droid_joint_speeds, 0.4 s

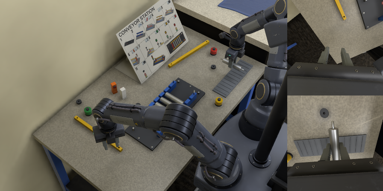R joints 44 25 11 109 -34 40 -10, 361 -432 70, 0 0 -100, 2 -100 0, 24. L joints 14 17 -2 95 -21 64 -42, 434 375 216, 0 0 -100, -56 -83 0, 34. Torso joints 529. Base. Camera -188 850 1447, 43 -47 -77, -76 -65 -3

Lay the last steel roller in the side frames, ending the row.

[-0.63, 0.01, 0.02, 0.16, -0.12, 0.09, 0.76, 1.00, 0.00, 0.00, 0.00, 0.00, 0.00, 0.00, 0.00, 0.69, 0.000, 0.000, 0.000, 0.000]
